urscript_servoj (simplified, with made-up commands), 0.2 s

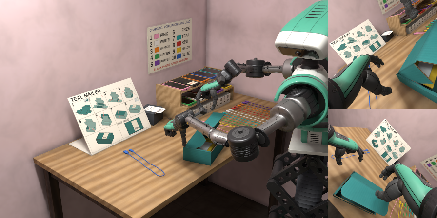R joints 83 26 -73 117 45 -101 80, 459 7 244, 4 1 -100, 100 -2 4, 41, tips 14 19 125, 24 75 125, 7 75 125, -10 41 66, -22 40 59. L joints 64 59 -68 100 86 -40 0, 543 153 130, 2 -28 -96, -80 58 -18, 75, tips 15 -2 125, 24 -91 125, 7 -92 125, -10 -40 66, -21 -40 59. Torso joints 279. Base. Camera -33 1623 921, 37 -85 -38, -92 -39 -2
right: servoj([1.4448, 0.4572, -1.2662, 2.0345, 0.7838, -1.7663, 1.3944])
right: rq_move(145)
right: set_thumb([0.014, 0.019, 0.125])
right: set_index([0.024, 0.075, 0.125])
right: set_middle([0.007, 0.075, 0.125])
right: set_ring([-0.010, 0.041, 0.066])
right: set_little([-0.022, 0.040, 0.059])
left: servoj([1.1214, 1.0282, -1.1917, 1.7449, 1.5032, -0.6964, -0.0042])
left: rq_move(56)
left: set_thumb([0.015, -0.002, 0.125])
left: set_index([0.024, -0.091, 0.125])
left: set_middle([0.007, -0.092, 0.125])
left: set_ring([-0.010, -0.040, 0.066])
left: set_little([-0.021, -0.040, 0.059])
set_torso([0.279])
set_base([0.000, 0.000, 0.0000])

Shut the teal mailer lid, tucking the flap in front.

right: servoj([1.4425, 0.4590, -1.2662, 2.0350, 0.7814, -1.7609, 1.3944])
right: rq_move(146)
right: set_thumb([0.015, 0.019, 0.124])
right: set_ring([-0.010, 0.041, 0.065])
left: servoj([1.1482, 0.9125, -1.1848, 1.6241, 1.6102, -0.7977, -0.2463])
set_base([0.000, 0.000, 0.0005])
